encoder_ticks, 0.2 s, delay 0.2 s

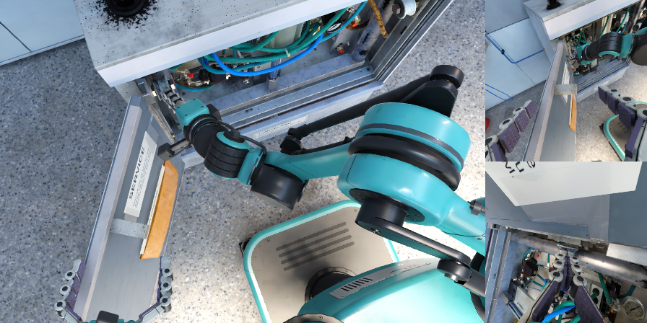R joints -45 67 163 -32 43 141, 598 256 742, 78 26 -57, 59 0 81, 0. L joints 77 18 167 53 93 85, 287 398 928, 77 -23 -59, -32 -95 -4, 116. Torso joints 115. Camera 238 220 1585, 20 -7 -98, -35 -94 0
1539,2809,3903,1680,2532,3657,0,2929,2253,3943,2655,3112,3012,116,115

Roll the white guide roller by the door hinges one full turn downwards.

1543,2859,3914,1692,2535,3649,0,2926,2252,3941,2655,3110,3014,116,115
